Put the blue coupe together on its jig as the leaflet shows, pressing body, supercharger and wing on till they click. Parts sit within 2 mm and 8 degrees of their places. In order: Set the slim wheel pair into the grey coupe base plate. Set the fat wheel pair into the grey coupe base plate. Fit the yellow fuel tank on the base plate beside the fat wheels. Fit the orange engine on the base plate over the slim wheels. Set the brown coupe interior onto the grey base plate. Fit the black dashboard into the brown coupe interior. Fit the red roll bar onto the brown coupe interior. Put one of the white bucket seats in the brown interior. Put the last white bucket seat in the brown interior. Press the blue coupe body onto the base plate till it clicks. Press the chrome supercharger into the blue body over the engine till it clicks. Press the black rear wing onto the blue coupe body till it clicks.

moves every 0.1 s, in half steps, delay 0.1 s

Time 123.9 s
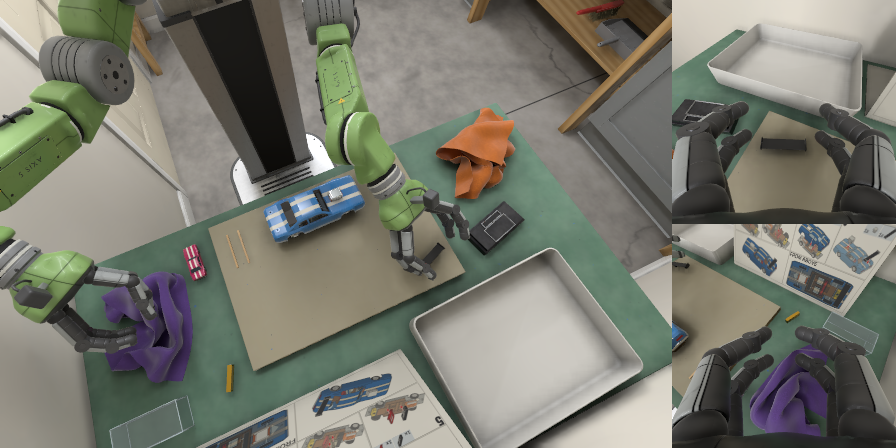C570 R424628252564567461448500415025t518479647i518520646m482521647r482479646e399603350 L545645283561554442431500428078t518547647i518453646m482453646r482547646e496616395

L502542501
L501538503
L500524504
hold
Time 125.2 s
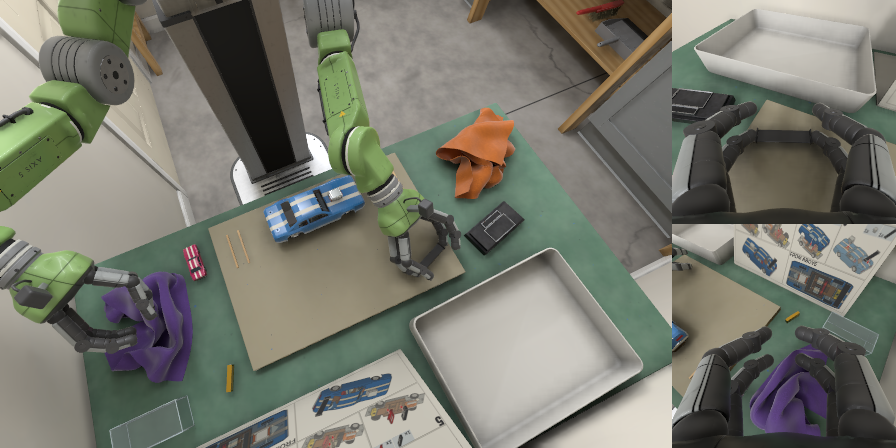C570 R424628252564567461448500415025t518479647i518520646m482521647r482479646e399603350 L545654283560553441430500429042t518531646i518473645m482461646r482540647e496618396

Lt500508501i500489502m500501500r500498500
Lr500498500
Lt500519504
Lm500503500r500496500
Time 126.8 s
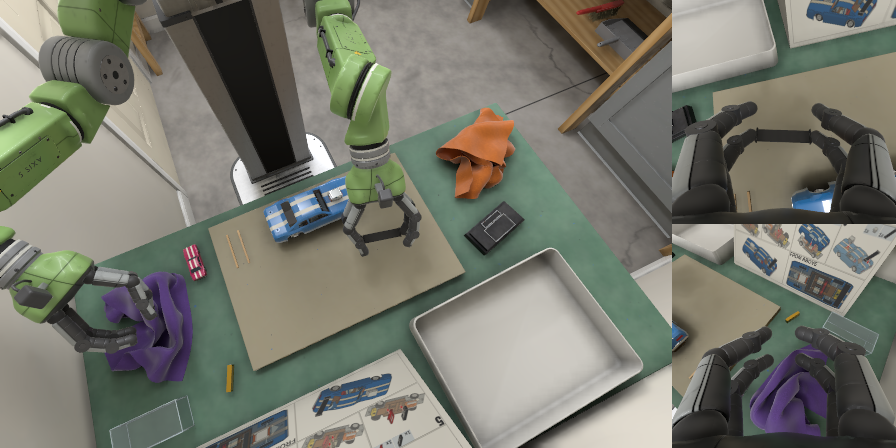C570 R424628252564567461448500415025t518479647i518520646m482521647r482479646e399603350 L517641289513580441401507487060t518538647i518462647m482459647r482540647e496609400

L423474521511564516500m500509499r500491499
L423474521504564517500m500510499
L422474519497564518500
L422476519489564519500r500490500
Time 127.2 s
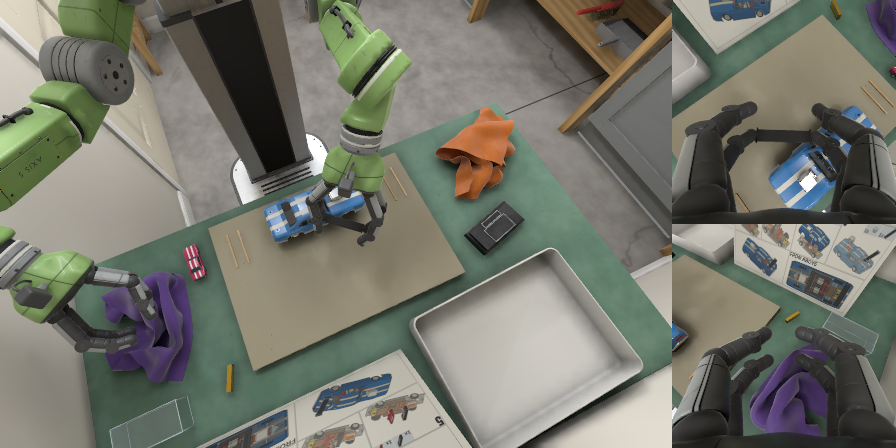C570 R424628252564567461448500415025t518479647i518520646m482521647r482479646e399603350 L499635293478583448406497534060t518538647i518462647m482460647r482540646e497605398

L421476520485562520500m500511498
L421478520480560520500r500489499
L422478519475558522500
L424484519473554523500
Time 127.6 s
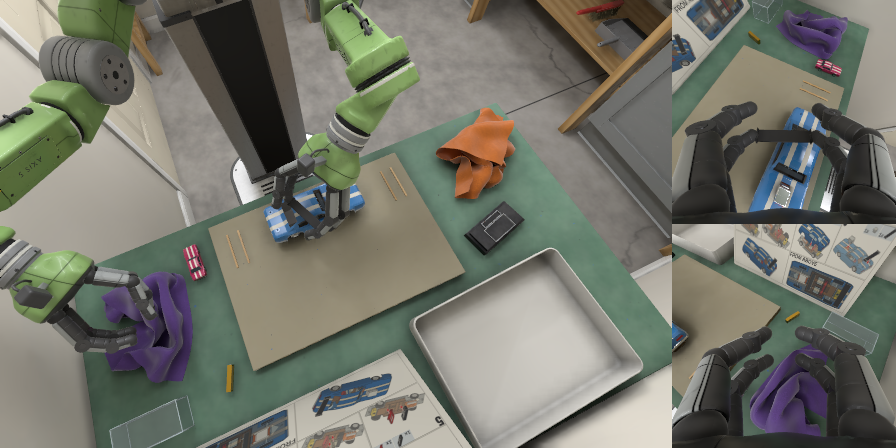C570 R424628252564567461448500415025t518479647i518520646m482521647r482479646e399603350 L481630297446571455431493572060t518538647i518462647m482460646r482541647e497605397

L434508517475546522500m500511499r500488499
L448536515479538519500m500512499
L468548508486524512500r500487498
L488544503495508507500
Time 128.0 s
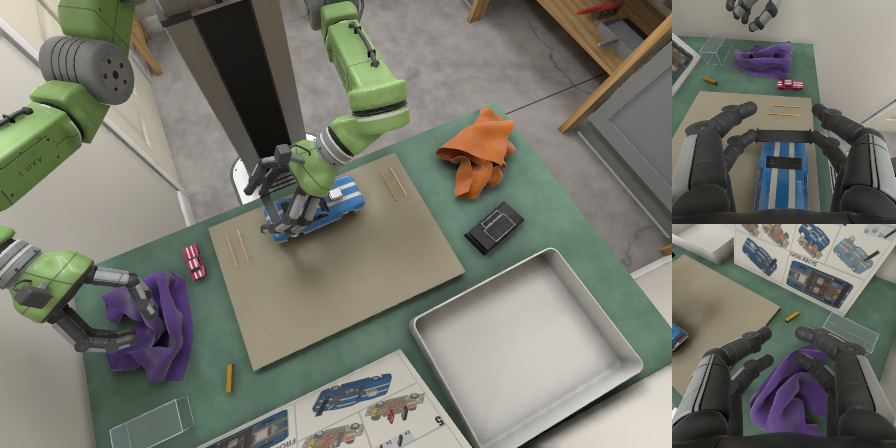C570 R424628252564567461448500415025t518479647i518520646m482521647r482479646e399603350 L468633300424555465458500591060t518538647i518462647m482460646r482540647e497608396

L498526504
Lm500513499r500487498
L500500504r500486498
Lm500514498
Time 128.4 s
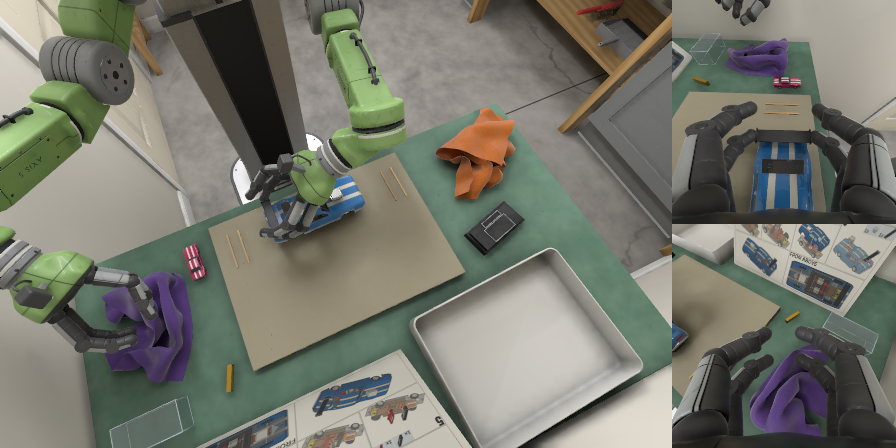C570 R424628252564567461448500415025t518479647i518520646m482521647r482479646e399603350 L467638300423554466459500591060t518538647i518462647m482459647r482540647e497610396

hold
Lm500515498
Lr500486498
Lm500516498
L501500503r500485498
L501508503
L499516502m500517498
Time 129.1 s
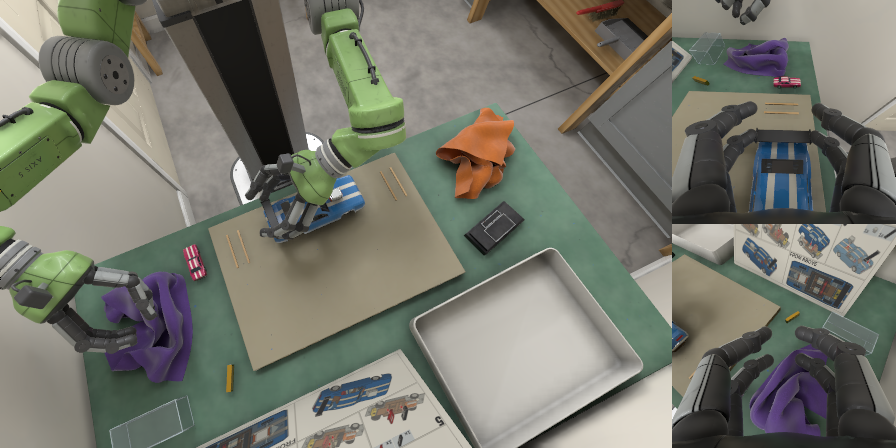C570 R424628252564567461448500415025t518479647i518520646m482521647r482479646e399603350 L467638300423554465459500591060t518538647i518462647m482460647r482540647e497610396

L499516502
L502514501
L501508503m500517498r500484498
Lm500518498
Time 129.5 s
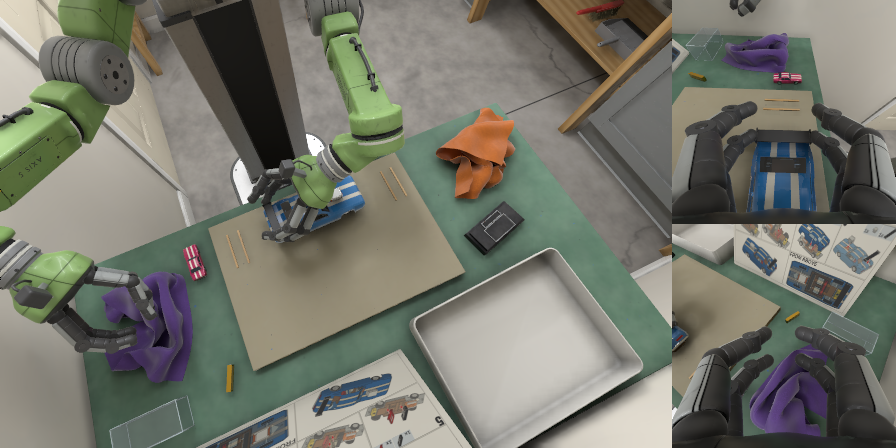C570 R424628252564567461448500415025t518479647i518520646m482521647r482479646e399603350 L467642300423554466459500591060t518538647i518462647m482460647r482540647e497611396

Lm500518497
hold
Lr500483498
Lm500519497
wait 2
Lt500506500i500494500m500513498r500488499
Lt500509500i500491500m500509499r500492499
Lm500508499r500493499
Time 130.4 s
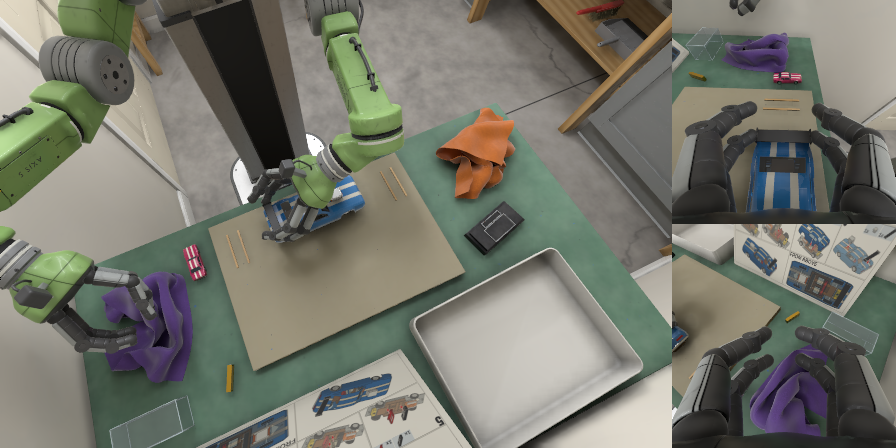C570 R424628252564567461448500415025t518479647i518520646m482521647r482479646e399603350 L467642300423554465459500591066t518541647i518459647m482460647r482540647e497611397

Lm500507500r500494500
Lt500501500m500506500r500496500
Lm500505500r500497500
Lm500504500r500498500
Lm500502500r500499500
Lm500501500r500499500
Lm500500499r500501500
Lm500499500r500502500
